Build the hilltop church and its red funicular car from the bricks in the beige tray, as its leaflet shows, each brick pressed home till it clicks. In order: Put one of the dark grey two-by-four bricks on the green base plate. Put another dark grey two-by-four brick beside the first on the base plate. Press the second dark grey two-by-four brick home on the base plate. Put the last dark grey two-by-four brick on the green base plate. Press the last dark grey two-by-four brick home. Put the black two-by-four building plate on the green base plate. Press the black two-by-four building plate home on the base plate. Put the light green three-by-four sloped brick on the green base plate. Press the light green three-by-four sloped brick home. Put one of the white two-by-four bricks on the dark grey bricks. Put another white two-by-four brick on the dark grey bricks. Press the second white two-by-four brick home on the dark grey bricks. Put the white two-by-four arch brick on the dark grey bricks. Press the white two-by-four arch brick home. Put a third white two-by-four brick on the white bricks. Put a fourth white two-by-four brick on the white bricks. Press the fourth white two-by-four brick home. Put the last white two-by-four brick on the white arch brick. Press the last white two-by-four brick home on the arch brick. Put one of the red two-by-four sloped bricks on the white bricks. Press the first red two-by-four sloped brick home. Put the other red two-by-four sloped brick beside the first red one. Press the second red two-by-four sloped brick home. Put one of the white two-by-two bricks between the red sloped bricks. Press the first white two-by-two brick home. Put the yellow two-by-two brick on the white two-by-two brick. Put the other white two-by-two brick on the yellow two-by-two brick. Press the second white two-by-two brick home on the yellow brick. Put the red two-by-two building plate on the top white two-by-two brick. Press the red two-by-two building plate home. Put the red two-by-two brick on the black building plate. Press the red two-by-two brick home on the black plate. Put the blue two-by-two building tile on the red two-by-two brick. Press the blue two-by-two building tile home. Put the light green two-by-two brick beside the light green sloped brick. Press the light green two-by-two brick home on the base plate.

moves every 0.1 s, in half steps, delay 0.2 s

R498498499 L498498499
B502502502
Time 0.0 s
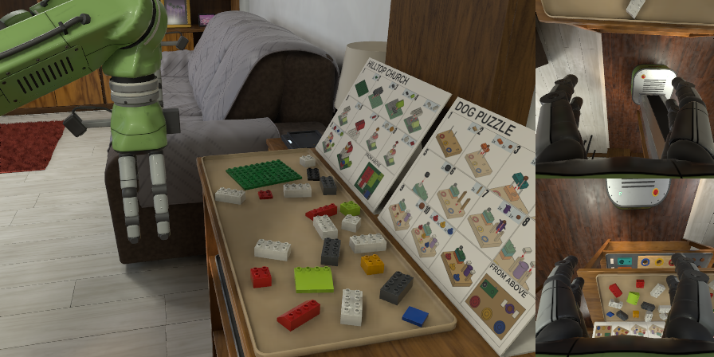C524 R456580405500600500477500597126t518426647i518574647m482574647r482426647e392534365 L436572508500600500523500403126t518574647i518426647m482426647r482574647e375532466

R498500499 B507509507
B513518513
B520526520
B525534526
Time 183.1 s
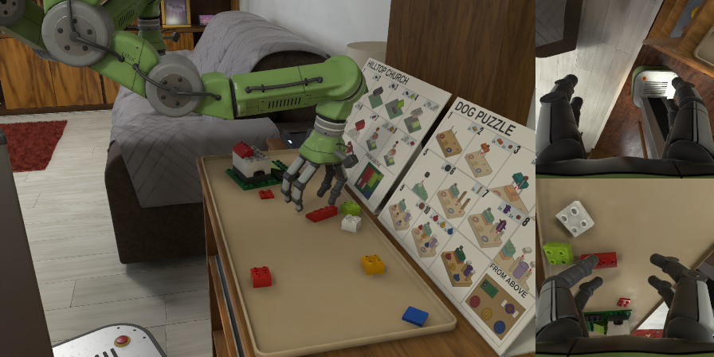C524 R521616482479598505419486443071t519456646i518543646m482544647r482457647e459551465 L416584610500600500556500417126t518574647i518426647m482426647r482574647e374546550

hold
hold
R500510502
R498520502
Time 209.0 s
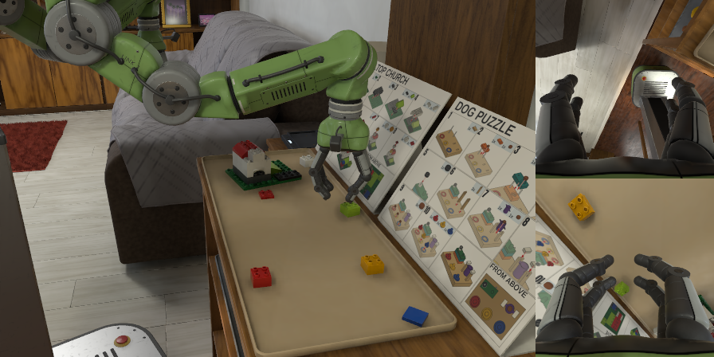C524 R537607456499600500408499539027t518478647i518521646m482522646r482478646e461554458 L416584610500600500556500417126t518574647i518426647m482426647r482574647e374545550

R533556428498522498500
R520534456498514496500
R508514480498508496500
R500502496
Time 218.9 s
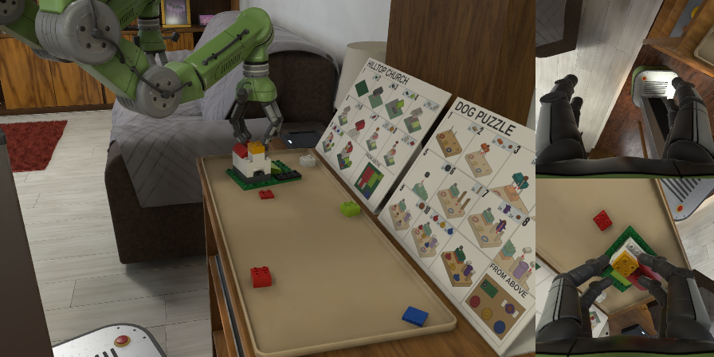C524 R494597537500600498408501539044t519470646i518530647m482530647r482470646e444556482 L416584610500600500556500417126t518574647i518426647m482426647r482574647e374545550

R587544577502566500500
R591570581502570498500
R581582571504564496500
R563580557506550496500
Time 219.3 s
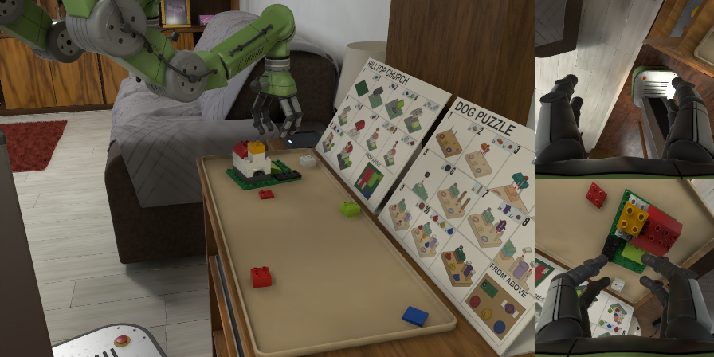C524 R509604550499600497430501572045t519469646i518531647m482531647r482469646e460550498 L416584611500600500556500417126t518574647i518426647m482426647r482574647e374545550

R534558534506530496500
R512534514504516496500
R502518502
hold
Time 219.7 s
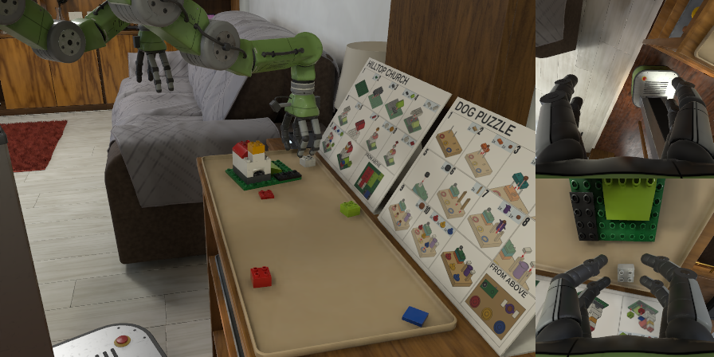C524 R521619561499600498456501590045t519469646i518531647m482531647r482469646e469538507 L416584611500600500556500417126t518574647i518426647m482426647r482574647e374545550

hold
hold
R502508500502500500500
R504516500
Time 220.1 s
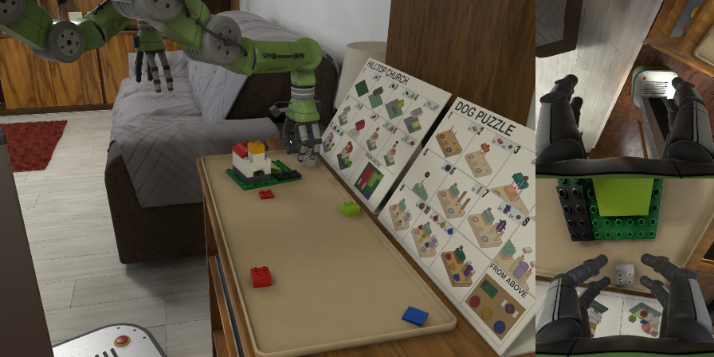C524 R521620561500600499458501591045t519469646i518531647m482531647r482469646e469539507 L416584611500600500556500417126t518574647i518426647m482426647r482574647e374545550

R502516500
R498514498
R498508498
R498504496
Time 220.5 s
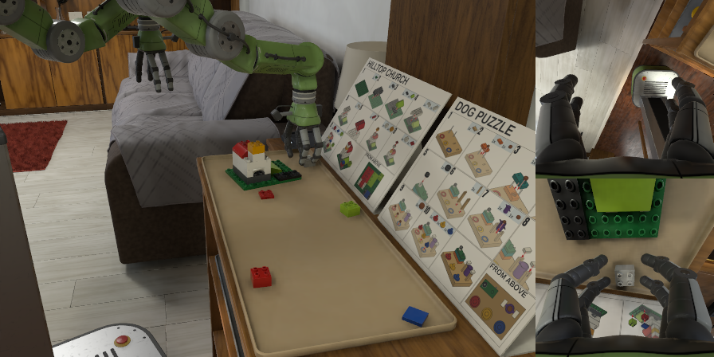C524 R522624562500600500458500591045t519469646i518531647m482531647r482469646e471535509 L416584611500600500556500417126t518574647i518426647m482426647r482574647e374545550

hold
hold
hold
hold
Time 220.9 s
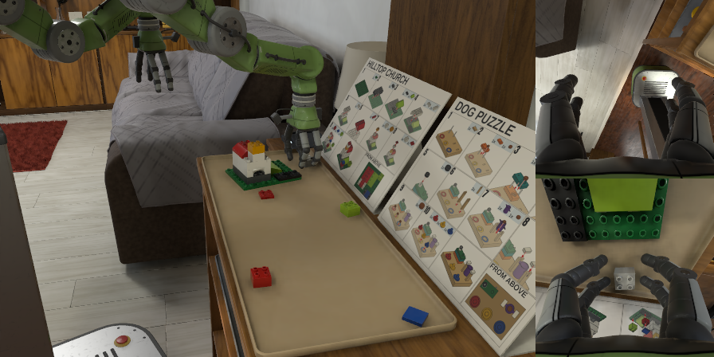C524 R522625562500600500458500591045t519469646i518531647m482531647r482469646e472535509 L416584611500600500556500417126t518574647i518426647m482426647r482574647e374545550

hold
R498496496
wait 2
R496498496
hold
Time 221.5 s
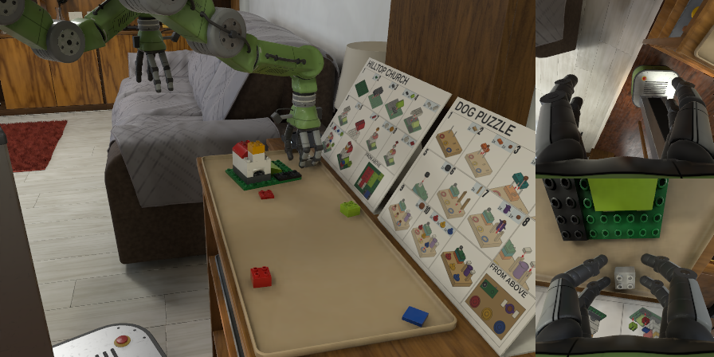C524 R522625561500600500458500591045t519469646i518531647m482531647r482469646e472535509 L416584611500600500556500417126t518574647i518426647m482426647r482574647e374545550

Rm500490500r500509500
Rm500491500
Rm500491500r500509500
Rm500495500
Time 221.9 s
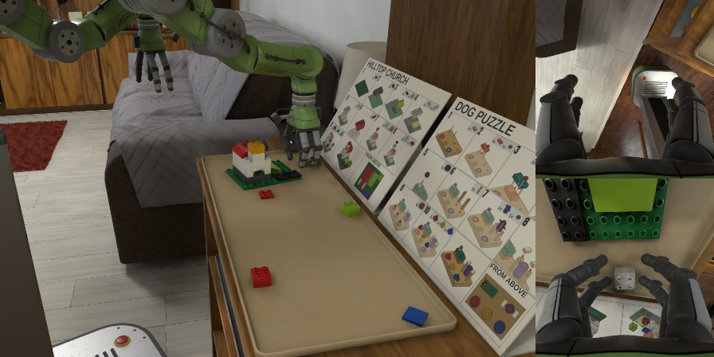C524 R522625561500600500458500591045t519469646i518531647m482524647r482475646e471535509 L416584611500600500556500417126t518574647i518426647m482426647r482574647e374545550

Rm500495500r500505500
Rm500493499r500507500
Rm500490498r500510499
Rm500489497r500511498
Rm500487496r500513497
Rr500513496
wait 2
R490486490
R480468480
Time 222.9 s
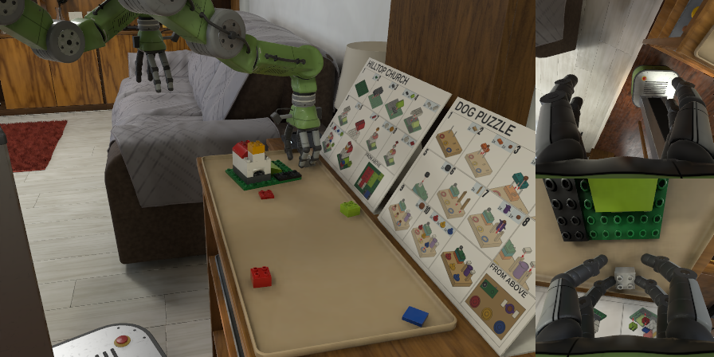C524 R522624561500600500458500591045t519469646i518531647m482522648r482479648e471535509 L416584611500600500556500417126t518574647i518426647m482426647r482574647e374545550

R464442466
R448416453
R431400441
R423396433
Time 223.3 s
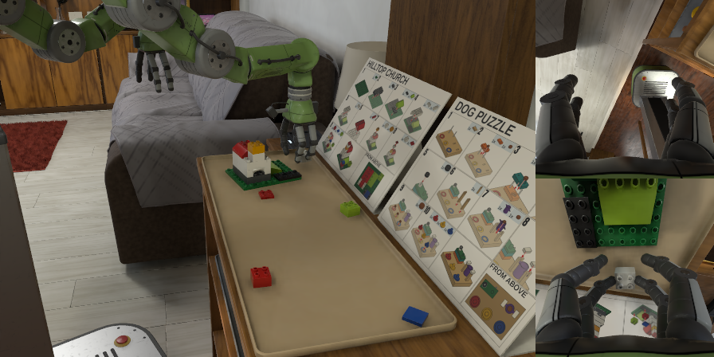C524 R516615556500600500457500591045t519469646i518531647m482522648r482479648e461550498 L416584611500600500556500417126t518574647i518426647m482426647r482574647e374545550

R419416431
R421442433
R431472441
R441494451496502502500
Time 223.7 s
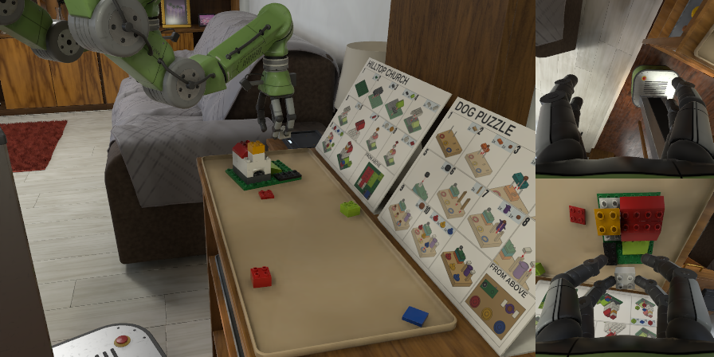C524 R499596542501600501457499590045t519469646i518531647m482522648r482479648e447557486 L416584610500600500556500417126t518574647i518426647m482426647r482574647e374545550

R458512462
R476520476
R490514488
R496504496
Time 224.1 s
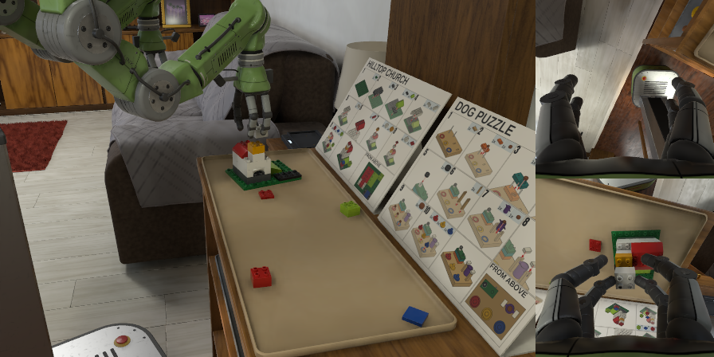C524 R488595532501600500458500591045t519469646i518531647m482522648r482479648e440560478 L416584610500600500556500417126t518574647i518426647m482426647r482574647e374545550

hold
hold
hold
hold
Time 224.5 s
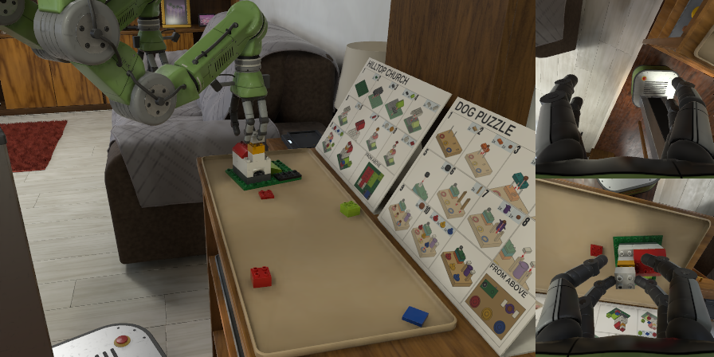C524 R487596532500600499458501591045t519469646i518531647m482522648r482479648e439560478 L416584611500600500556500417126t518574647i518426647m482426647r482574647e374545550

R500500498
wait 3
R498502500
R498506502498498500500
R500506502
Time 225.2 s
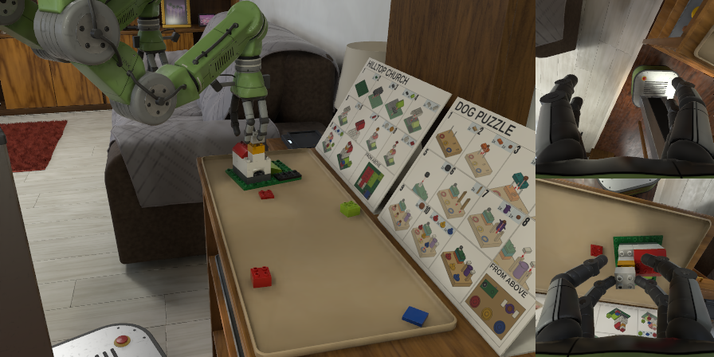C524 R487597532500600499458501591045t519469646i518531647m482522648r482479648e440560478 L416584611500600500556500417126t518574647i518426647m482426647r482574647e374545550

R500504500
R500504498
hold
R498502498
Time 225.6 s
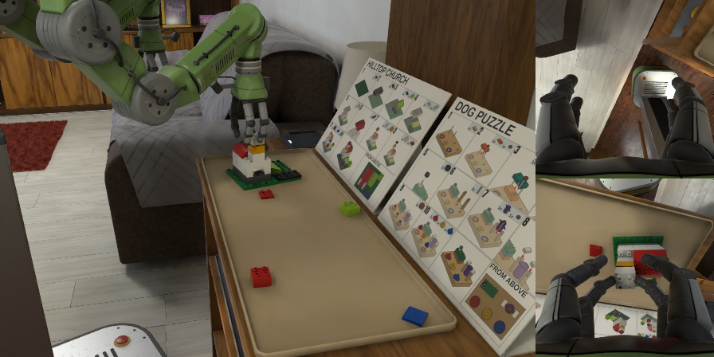C524 R488598532500600498457501590045t519469646i518531647m482522647r482479648e440561478 L416584611500600500556500417126t518574647i518426647m482426647r482574647e374545550

hold
Re500488500
hold
hold
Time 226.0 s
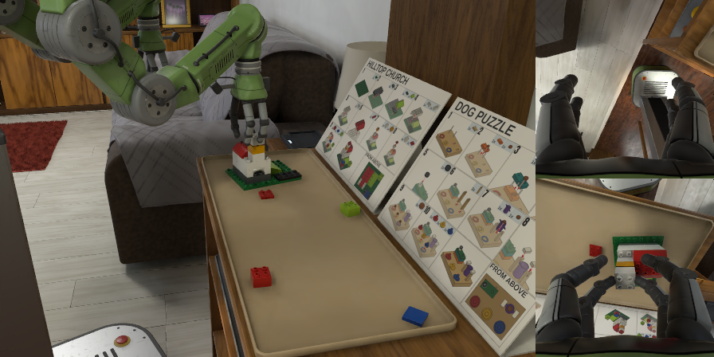C524 R487598532500600499458501591045t519469646i518531647m482521647r482479648e440560478 L416584611500600500556500417126t518574647i518426647m482426647r482574647e374545550

Rm500509500r500491500
hold
Rm500509500r500491500
Rm500507500r500493500
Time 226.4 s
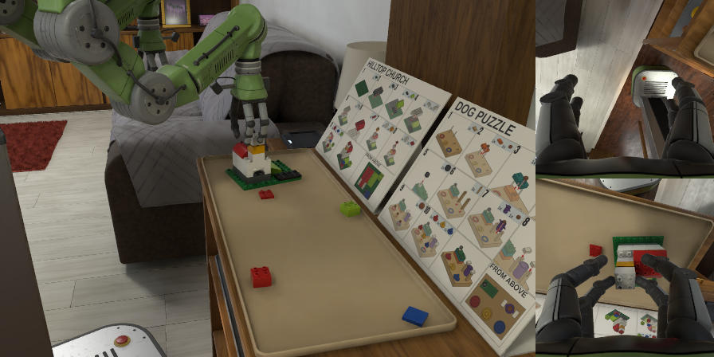C524 R487599532500600498457502590045t519469646i518531647m482527647r482474648e440560478 L416584611500600500556500417126t518574647i518426647m482426647r482574647e374545550

Rm500503499r500497499
Rm500500499r500500499
hold
hold
hold
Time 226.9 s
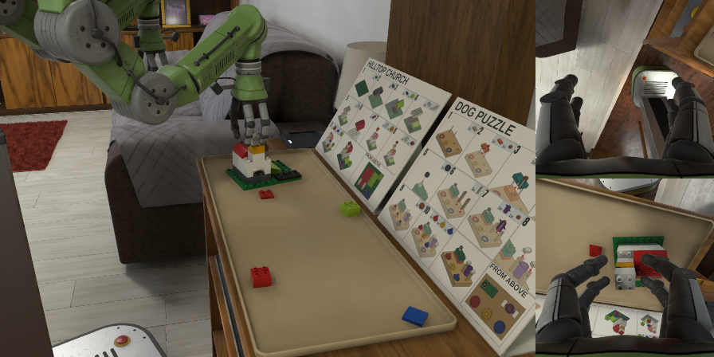C524 R487599532500600498457501590045t519469646i518531647m482531646r482469647e440560478 L416584611500600500556500417126t518574647i518426647m482426647r482574647e374545550

R498486502
R496474506
R490472512
R486476518502500500500
R486484520
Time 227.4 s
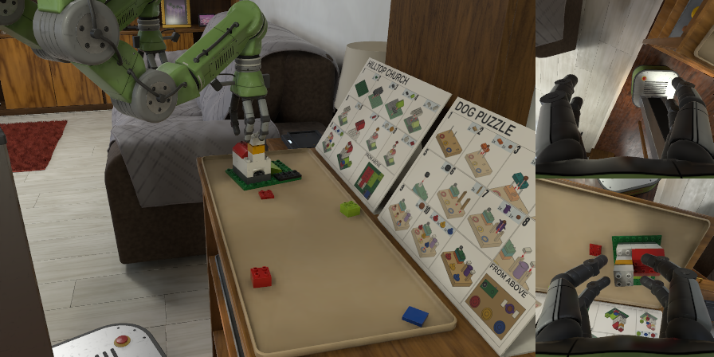C524 R487595534500600499458501591045t519469646i518531647m482531646r482469647e440558479 L416584611500600500556500417126t518574647i518426647m482426647r482574647e374545550

R488494520
R490504514
R494510508
R496512502502500500500
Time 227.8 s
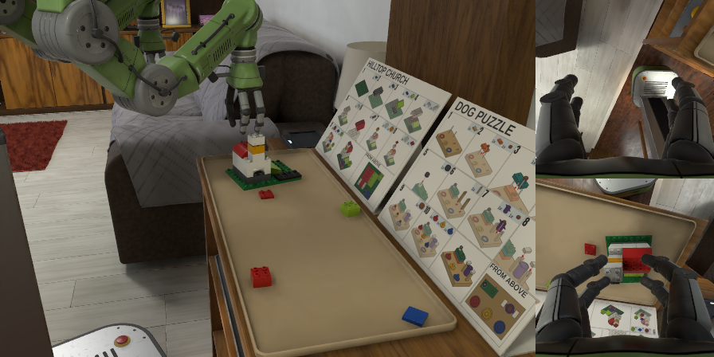C524 R484593538500600499458501591045t519469646i518531647m482531646r482469647e440557481 L416584611500600500556500417126t518574647i518426647m482426647r482574647e374545550

R498514500
R498516498
R498518498r500499500
R496522498r500498501
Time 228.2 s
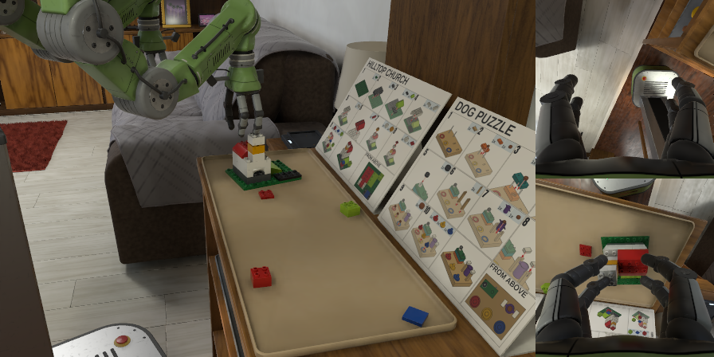C524 R484596539500600500458500591045t519469646i518531647m482531646r482470646e440559481 L416584611500600500556500417126t518574647i518426647m482426647r482574647e374545550

R496520498r500495502
Rr500499502
R496514496r500502502
R498498494r500505502
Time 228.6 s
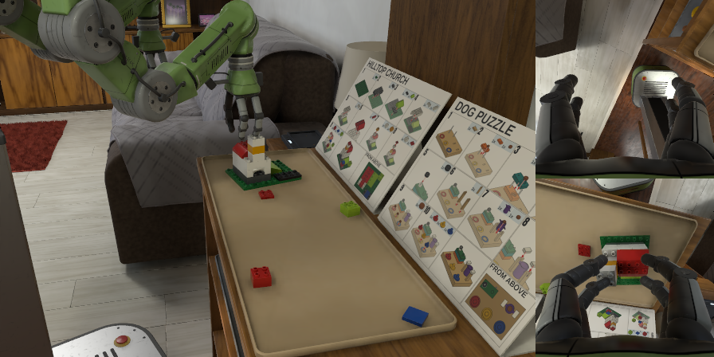C524 R484597540502600500458501591045t519469646i518531647m482531646r482469645e440560481 L416584610500600500556500417126t518574647i518426647m482426647r482574647e375545550

R500482494r500506502
R500480496r500505502
Rr500499501
Rr500496500
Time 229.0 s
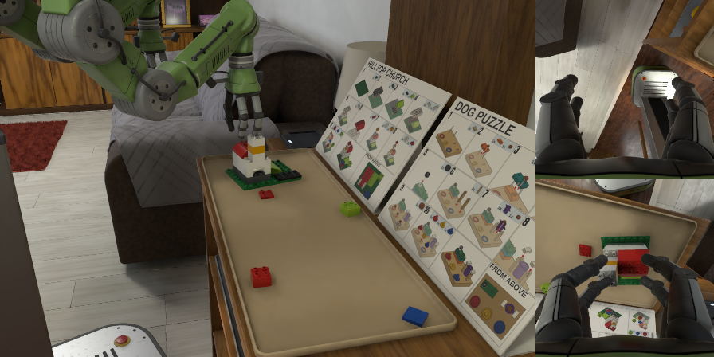C524 R484595539501600500458501591045t519469646i518531647m482531646r482473647e440558481 L416584611500600500556500417126t518574647i518426647m482426647r482574647e375545550

Rr500495499
R500498498
R500492498
R500486498
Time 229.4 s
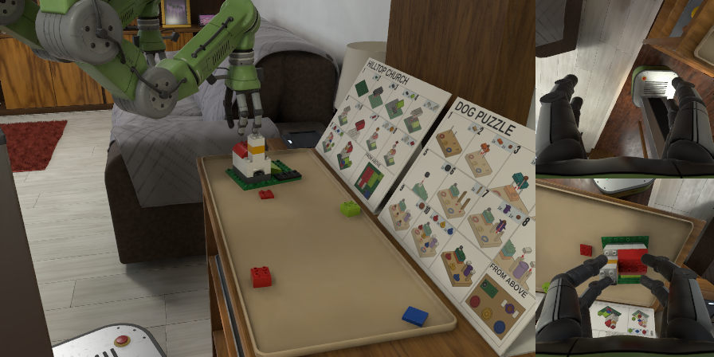C524 R484594539500600500457500591045t519469646i518531647m482531646r482470647e440558481 L416584610500600500556500417126t518574647i518426647m482426647r482574647e374545550

R500488498
hold
hold
hold
